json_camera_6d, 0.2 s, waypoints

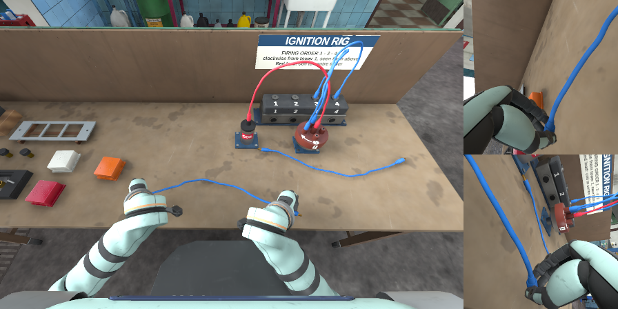R 169 159 524, 45 56 69, 38 -82 42, 8, tips 12 28 104, 18 48 106, 4 48 105. L -277 128 543, -46 52 72, 36 85 -39, 7, tips 12 -29 105, 18 -49 107, 3 -48 105. Base. Head 0 52. Camera 586, 0 -54 -84
{"right": {"position": [0.169, 0.159, 0.524], "rotation": [-0.808, -0.073, 0.584, 0.381, -0.822, 0.424], "gripper": 0.008, "thumb": [0.012, 0.028, 0.104], "index": [0.018, 0.048, 0.106], "middle": [0.004, 0.048, 0.105]}, "left": {"position": [-0.277, 0.128, 0.543], "rotation": [0.811, -0.081, 0.579, 0.361, 0.849, -0.386], "gripper": 0.007, "thumb": [0.012, -0.029, 0.105], "index": [0.018, -0.049, 0.107], "middle": [0.003, -0.048, 0.105]}, "base": [0.000, 0.000, 0.000], "head": [0.001, 0.902]}

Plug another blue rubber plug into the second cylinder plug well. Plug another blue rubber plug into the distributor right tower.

{"right": {"position": [0.190, 0.093, 0.532], "rotation": [-0.924, -0.195, 0.329, 0.341, -0.810, 0.478], "gripper": 0.000, "thumb": [0.015, 0.045, 0.098], "index": [0.017, 0.036, 0.102], "middle": [0.003, 0.044, 0.103]}, "left": {"position": [-0.227, 0.078, 0.540], "rotation": [0.891, -0.266, 0.369, 0.407, 0.828, -0.387], "gripper": 0.000, "thumb": [0.015, -0.048, 0.098], "index": [0.017, -0.035, 0.100], "middle": [0.003, -0.043, 0.103]}, "base": [0.000, 0.000, 0.000], "head": [-0.002, 0.900]}
